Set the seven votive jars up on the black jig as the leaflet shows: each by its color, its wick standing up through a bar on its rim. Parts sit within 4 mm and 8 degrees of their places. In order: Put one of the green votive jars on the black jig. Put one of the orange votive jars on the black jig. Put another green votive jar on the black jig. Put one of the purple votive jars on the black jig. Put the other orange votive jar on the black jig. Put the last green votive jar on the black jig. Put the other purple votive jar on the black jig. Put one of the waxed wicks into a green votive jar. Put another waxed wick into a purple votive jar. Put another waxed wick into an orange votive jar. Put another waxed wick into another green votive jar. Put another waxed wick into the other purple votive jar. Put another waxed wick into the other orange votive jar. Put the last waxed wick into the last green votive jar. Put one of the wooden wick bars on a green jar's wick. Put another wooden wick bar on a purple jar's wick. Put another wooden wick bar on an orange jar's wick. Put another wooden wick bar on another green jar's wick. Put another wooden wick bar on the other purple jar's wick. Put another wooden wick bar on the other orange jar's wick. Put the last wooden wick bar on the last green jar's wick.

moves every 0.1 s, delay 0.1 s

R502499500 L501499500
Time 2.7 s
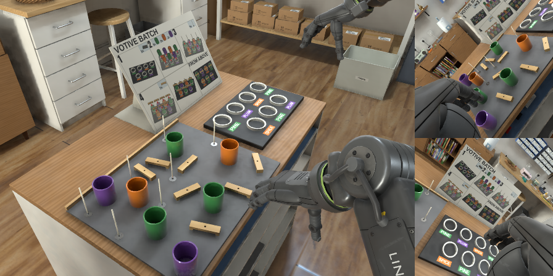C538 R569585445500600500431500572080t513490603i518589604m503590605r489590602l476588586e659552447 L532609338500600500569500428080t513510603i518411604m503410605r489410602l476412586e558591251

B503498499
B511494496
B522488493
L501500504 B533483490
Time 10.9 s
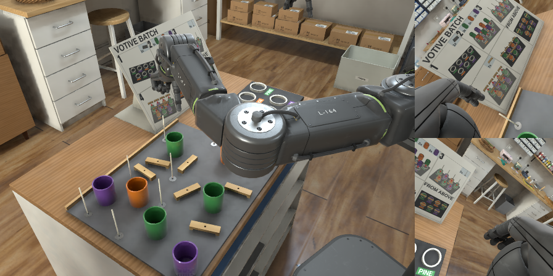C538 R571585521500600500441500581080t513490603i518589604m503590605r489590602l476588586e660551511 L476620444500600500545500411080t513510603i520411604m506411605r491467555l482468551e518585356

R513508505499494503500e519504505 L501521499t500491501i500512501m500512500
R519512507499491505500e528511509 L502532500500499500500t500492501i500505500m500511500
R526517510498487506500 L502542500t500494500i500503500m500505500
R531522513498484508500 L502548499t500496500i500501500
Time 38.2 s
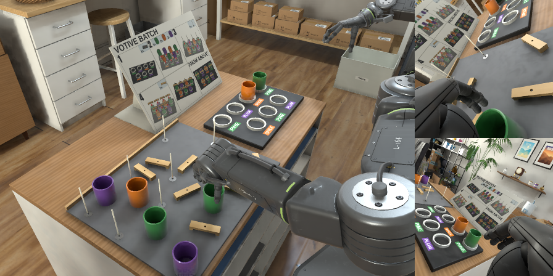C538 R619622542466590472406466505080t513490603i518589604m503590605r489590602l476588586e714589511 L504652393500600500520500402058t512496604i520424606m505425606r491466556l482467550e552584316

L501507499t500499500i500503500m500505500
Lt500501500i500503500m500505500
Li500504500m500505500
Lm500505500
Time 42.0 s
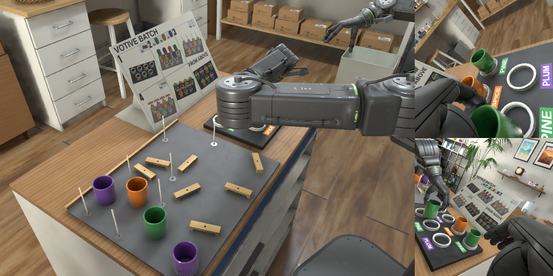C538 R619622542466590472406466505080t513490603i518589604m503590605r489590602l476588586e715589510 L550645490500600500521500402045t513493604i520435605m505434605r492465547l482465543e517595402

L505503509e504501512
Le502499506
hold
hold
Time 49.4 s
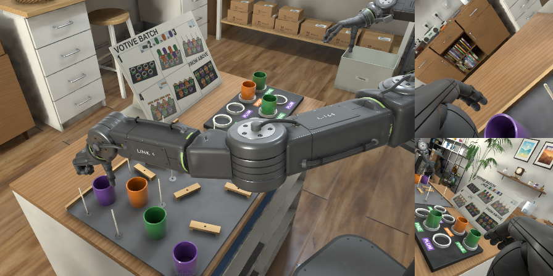C538 R619622542466590472406466505080t513490603i518589604m503590605r489590602l476588586e715589510 L435645398500600500584500445070t512503605i520420606m505420605r492466555l482467550e520589352

hold
hold
L501504499t500496500i500504500m500505500
L501511499
L501519499t500496500m500505500
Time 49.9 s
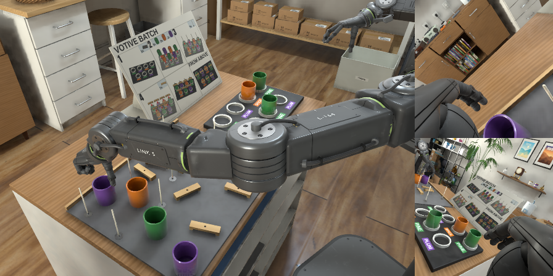C538 R619622542466590472406466505080t513490603i518589604m503590605r489590602l476588586e715589510 L435646398500600500584500445068t512501605i520421606m505421605r492466555l482467550e520589352

L501522499t500496500i500504500m500505500
L501519500t500496500m500505500
L501514500t500496500i500504500m500505500
L501507500500500500500t500496500i500504500m500505500
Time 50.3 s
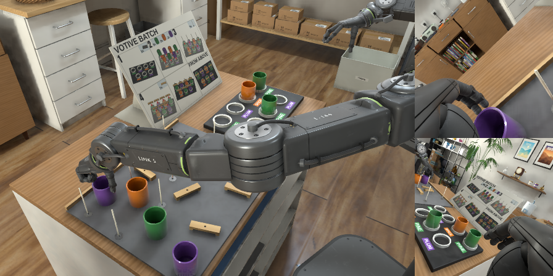C538 R619622542466590472406466505080t513490603i518589604m503590605r489590602l476588586e715589510 L435652398500600500584500445056t512496605i520426606m505428605r492466555l482467550e519591354

Lt500496500i500504500m500505500
Lt500501500i500504500m500505500
Li500504500m500501500
Li500505500
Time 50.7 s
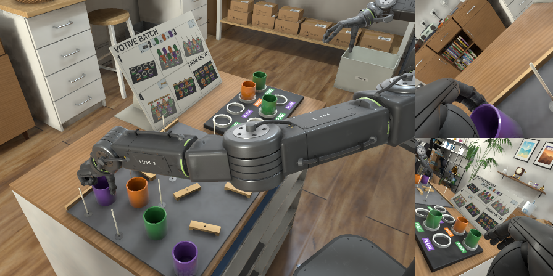C538 R619622542466590472406466505080t513490603i518589604m503590605r489590602l476588586e715589510 L435654398500600500584500445049t512494605i520431606m505433606r492466555l482467550e519591354

Li500505500
Li500502500
Lt501494500i499502499m500503499
Lt501488500i499505499m500506499r500500498l500500498
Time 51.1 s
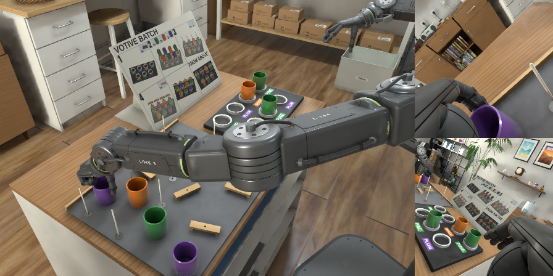C538 R619622542466590472406466505080t513490603i518589604m503590605r489590602l476588586e715589510 L435654398500600500584500445048t512495605i520435606m505434605r492466555l482467550e519591354

Lt501484499i499507499m500508498
L502497499i499508499r500500497l501500498
L501493500t500484499i499509499m500508499l501500498
L501485500r500500498
L501476500r500500498l500500498
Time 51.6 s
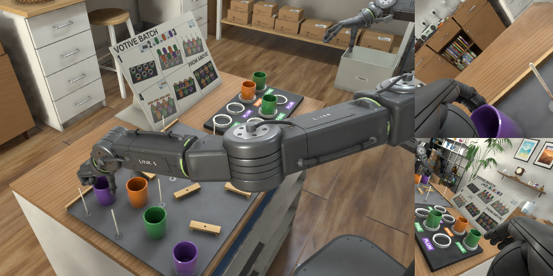C538 R619622542466590472406466505080t513490603i518589604m503590605r489590602l476588586e715589510 L435654398500600500584500446045t513493605i520435605m505435605r492466552l483467547e519591354

L503464501m500508498r500500498l500500498
L506452504
L513446510r500500498l500499498
L522447518
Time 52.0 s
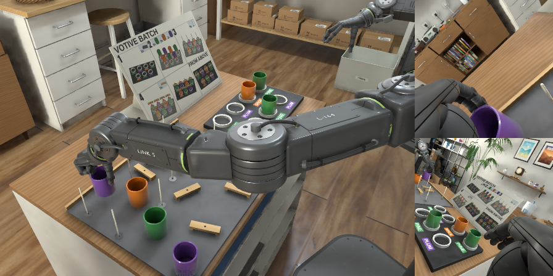C538 R619622542466590472406466505080t513490603i518589604m503590605r489590602l476588586e715589510 L435644398500600500584500445045t512494605i520436605m505435606r492466550l482467545e520588351

L532455527
L541465536r499499499l500499499
L547477542
L551487546
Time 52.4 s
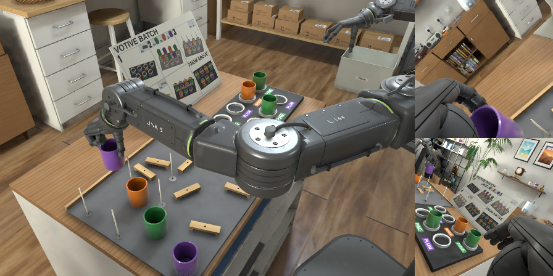C538 R619622542466590472406466505080t513490603i518589604m503590605r489590602l476588586e715589510 L444628406499600500584500446045t512494605i520436605m505435605r492466548l482466543e523586346

L553494548
L554498548r500499499
L555499548
L555500548
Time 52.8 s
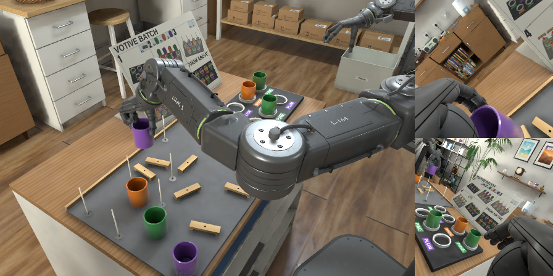C538 R619622542466590472406466505080t513490603i518589604m503590605r489590602l476588586e715589511 L461625422499600500584501446045t512494605i520436605m505435605r491465548l482465543e523585346

Re499500502 L555500548e490498521
L554500548
L554499548
L554499548
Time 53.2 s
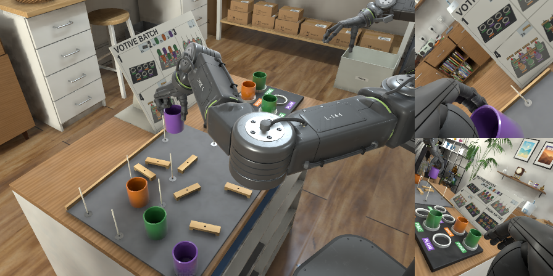C538 R619622542466590472406466505080t513490603i518589604m503590605r489590602l476588586e715589511 L479625438499600500584501446045t512494605i520436605m505435605r491465547l482465543e520585352

L554499547
Re499501501 L553499547e488495546
L553500547e490487550
L553499547e493477556
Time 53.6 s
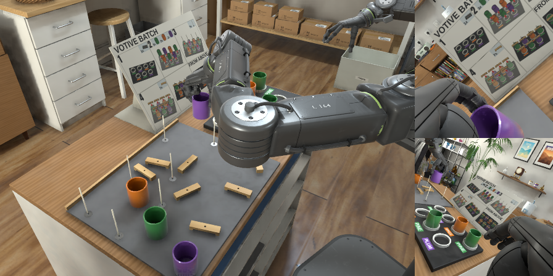C538 R619622542466590472406466505080t513490603i518589604m503590605r489590602l476588586e715589510 L497625454500600500584500446045t512494605i520436605m505435605r491465547l482465543e516585364

L554499547e497472560
L553499547e502467562
L553500546e508464564
L552501546e515461566
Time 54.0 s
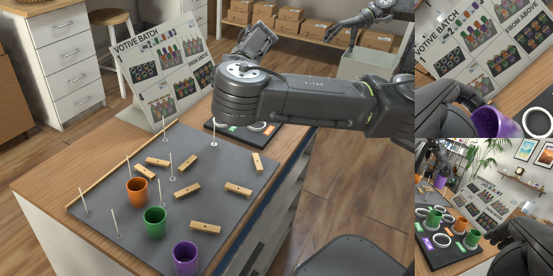C538 R619622542466590472406466505080t513490603i518589604m503590605r489590602l476588586e715589510 L516625470500600500584500446045t512494605i520436605m505435605r491465547l482465543e514577384

L553502546e523460568
L552503546e531461568
L552505546e539463568
L551507545e542474565
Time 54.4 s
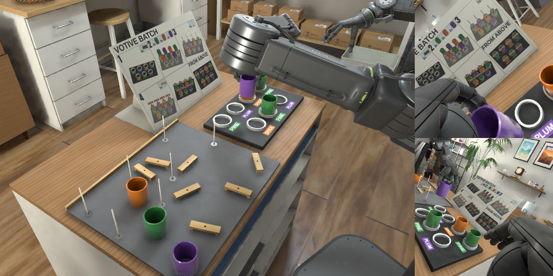C538 R619622542466590472406466505080t513490603i518589604m503590605r489590602l476588586e715589510 L533627486500600500584500446045t512494605i520436605m505435605r491465547l482465543e521563406

L551511545i500507499r500499500e544485562
L551516544e543499558
L548522542e540513554
L544528538e536523548
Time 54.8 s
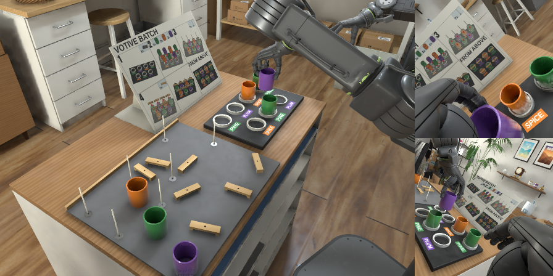C538 R619622542466590472406466505080t513490603i518589604m503590605r489590602l476588586e715589510 L551630502499600499584500446045t512494605i520436605m505435605r492464547l482465543e536557428

L535532530e529527538
L524533520e521527528
L513528510e512522517
L506521503e506515509
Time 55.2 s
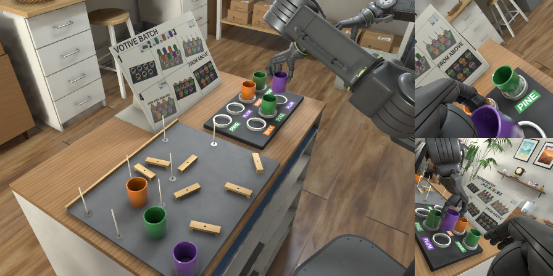C538 R619622542466590472406466505080t513490603i518589604m503590605r489590602l476588586e715589510 L564640513499600499584500446045t512494605i521436605m505435605r492464547l482465543e547564442

L502513500
hold
hold
hold
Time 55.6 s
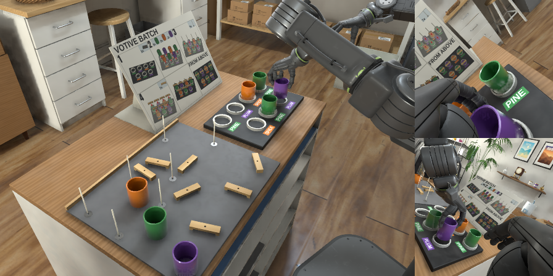C538 R619622542466590472406466505080t513490603i518589604m503590605r489590602l476588586e715589510 L565646514500600500584500446045t512494605i521436605m505435605r492464547l482465543e549568444

hold
hold
L499499498
L498499497
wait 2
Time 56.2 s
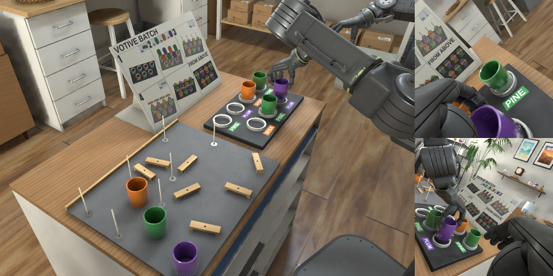C538 R619622542466590471406466505080t513490603i518589604m503590605r489590602l476588586e715589510 L565647514500600500584500445045t512494605i521436605m505435605r492464547l482465543e548568444

hold
hold
L499503499
L499508499
L499512499
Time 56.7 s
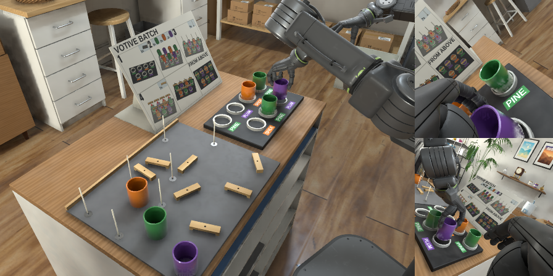C538 R619622542466590472406466505080t513490603i518589604m503590605r489590602l476588586e715589510 L565647514500600500584500445045t512494605i521436605m505435605r492464547l482465543e548568444

L499513499
L499511499
L500508499
hold
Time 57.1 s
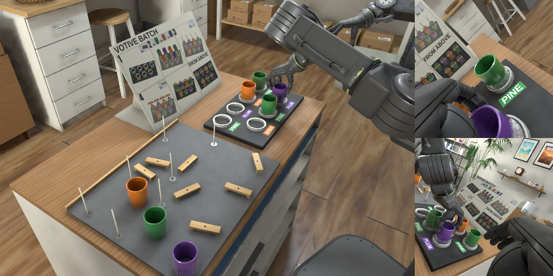C538 R619622542466590472406466505080t513490603i518589604m503590605r489590602l476588586e715589510 L564652514500600500584500445045t512494605i521436605m505435605r492464547l482465543e548571445

hold
hold
L499500498t501488499i499505499m499506498
Lt500496500i500502500m500502500
Lt500501500i500499500m500499500
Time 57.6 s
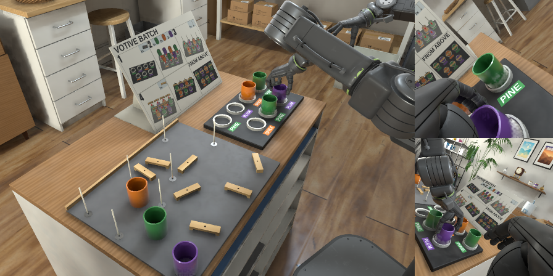C538 R619622542466590472406466505080t513490603i518589604m503590605r489590602l476588586e715589510 L564652514500600500584500445045t512494605i520436605m505435605r492464547l482465543e548572445

L500500498t500501500i500499500
Lt500501500i500498500m500498500
L500499499t500502500i500498500m500497500
L500494499t500506500i500493500m500493500r500501501l500500501
L500487499t500510500i500486500m500486500r500501504l501502502
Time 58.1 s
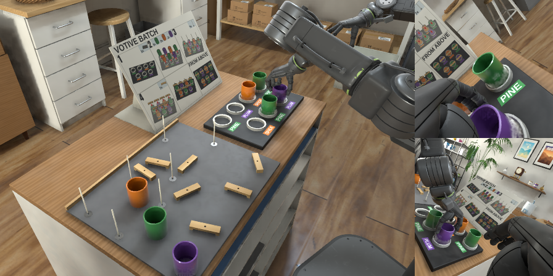C538 R619622542466590472406466505080t513490603i518589604m503590605r489590602l476588586e715589510 L564653514500600500584500445050t512496605i521433606m505433606r492464547l482465543e548572445

L499477498t500507500m500489500r500501503l500502504
L498469497t500501500r500502503l500501503e497482493
L492469489t500497500i499498500r500502503e492478487
L483472480l500500501e484478480
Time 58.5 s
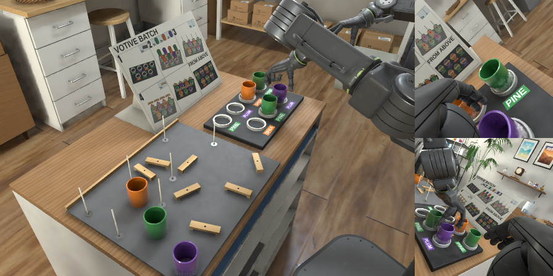C538 R619622542466590471406466505080t513490603i518589604m503590605r489590602l476588586e715589510 L564646514500600500584500446072t512505605i521420606m505420606r492466551l482467546e547568443

L471478467r500500502l500500501e473480469
L462482457l500500501e466481459
L456486450r500500501l501500501e464484452
L454489447r500500501l501500501e464487447
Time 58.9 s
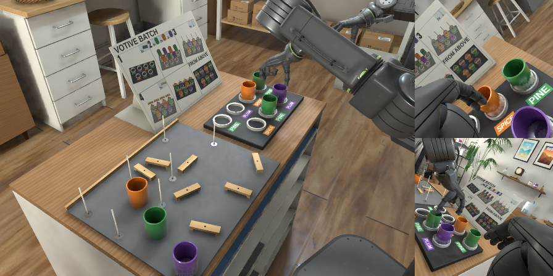C538 R619622542466590471406466505080t513490603i518589604m503590605r489590602l476588586e715589510 L556638505500600500584501445070t512502605i520419606m505420606r492467554l482467548e539561434

L453491446l500500501e466490443
L453493446r500499501l500500502e469494440
L453494445e472498437
L453496445e473508433
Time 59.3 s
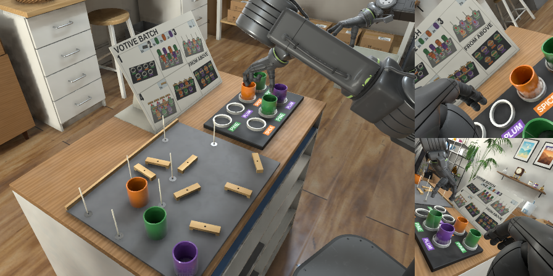C538 R619622542466590471406466505080t513490603i518589604m503590605r489590602l476588586e715589510 L540635488500600501584501445070t512502605i520419606m505420606r492467555l482467549e527556415

L452496445e475516428
L453497446e479526427
L453497446e485530425
L453498446e492533426
